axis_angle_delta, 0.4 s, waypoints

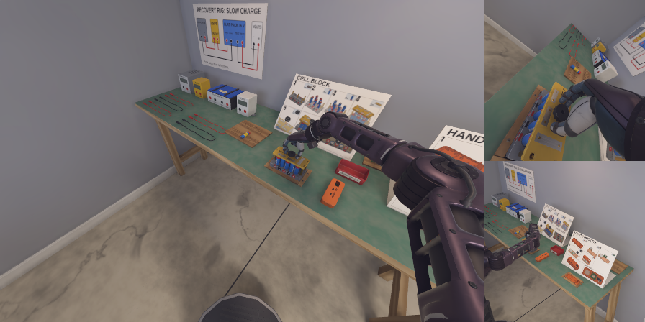R 646 -103 95, 0 -1 -100, 63 77 -1, 37, tips 13 14 105, 20 64 105, 5 65 105, -8 34 55, -18 33 48. Base. Camera 132 11 528, 70 12 -70, 17 -99 0

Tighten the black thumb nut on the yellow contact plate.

position: 0.0 0.0 -0.1; rotation: 0.02 -0.01 1.00 21.9; gripper: 2.4; thumb: 0.0 0.7 0.0; index: 0.0 -0.7 0.0; middle: 0.0 -0.7 0.0; ring: 0.0 0.0 0.0; little: 0.1 0.0 0.2
base: 0.0 0.0 0.0
